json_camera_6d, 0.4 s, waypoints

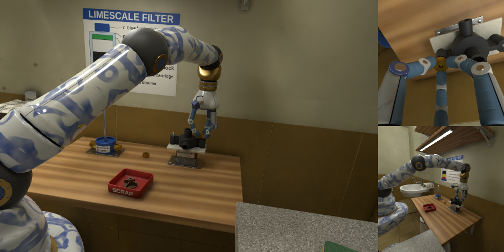R 50 24 869, -7 95 31, -57 -29 77, 17, tips 0 -17 146, 15 9 146, -13 9 146. Base. Camera 414, 7 -95 -32
{"arm": {"position": [0.050, 0.024, 0.869], "rotation": [-0.819, 0.121, -0.560, -0.569, -0.292, 0.769], "gripper": 0.017, "thumb": [0.000, -0.017, 0.146], "index": [0.015, 0.009, 0.146], "middle": [-0.013, 0.009, 0.146]}, "base": [0.000, 0.000, 0.000]}

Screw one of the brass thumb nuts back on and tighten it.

{"arm": {"position": [0.049, 0.023, 0.868], "rotation": [-0.986, -0.111, 0.121, 0.149, -0.290, 0.945], "gripper": 0.021, "thumb": [0.000, 0.013, 0.127], "index": [-0.019, -0.008, 0.120], "middle": [0.017, -0.014, 0.118]}, "base": [0.000, 0.000, 0.000]}
